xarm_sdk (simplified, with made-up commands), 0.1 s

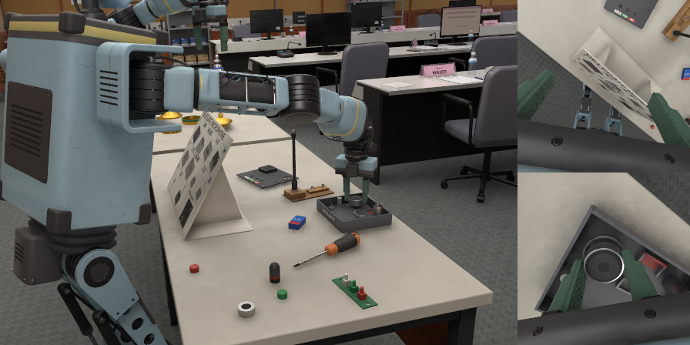R 596 -381 42, 1 -1 -100, 29 -96 1, 42. L 482 91 464, 0 0 -100, 0 -100 0, 110. Base. Camera -567 -1171 608, 66 68 -33, 71 -71 -4
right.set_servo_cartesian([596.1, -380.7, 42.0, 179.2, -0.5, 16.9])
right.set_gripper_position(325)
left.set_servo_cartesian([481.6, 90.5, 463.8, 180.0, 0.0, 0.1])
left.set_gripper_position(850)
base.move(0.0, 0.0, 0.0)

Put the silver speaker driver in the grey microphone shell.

right.set_servo_cartesian([596.1, -380.6, 32.0, 179.2, -0.7, 16.9])
right.set_gripper_position(249)
left.set_servo_cartesian([481.5, 90.5, 464.0, 180.0, 0.0, 0.1])
